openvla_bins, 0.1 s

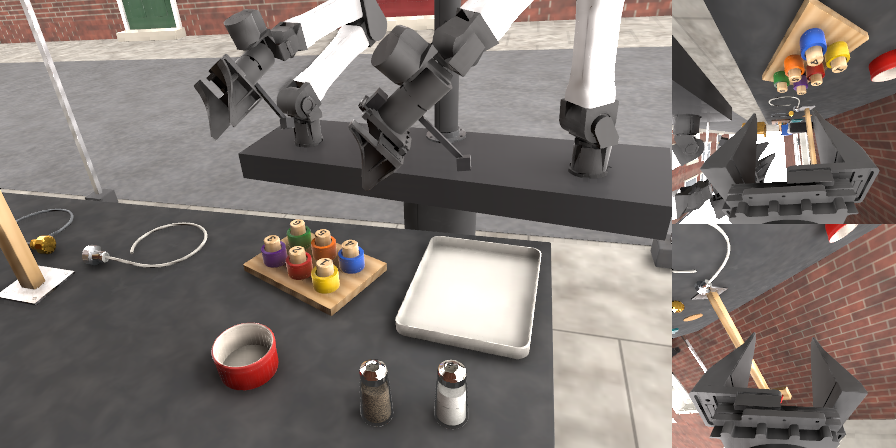R -208 -181 958, -44 71 -54, 62 -19 -76, 75. L 62 -85 863, -65 57 50, -19 52 -84, 75. Camera 544, -10 -85 -51

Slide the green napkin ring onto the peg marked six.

128 128 128 128 128 128 255 128 128 128 128 128 128 255
